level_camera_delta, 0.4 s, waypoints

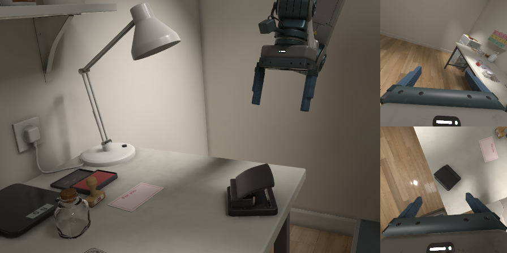R 180 205 777, -23 95 -23, -72 0 70, 110. L 631 173 351, -67 29 -68, -74 -30 60, 110. Camera 422, -2 30 95, 100 8 0

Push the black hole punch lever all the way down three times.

done
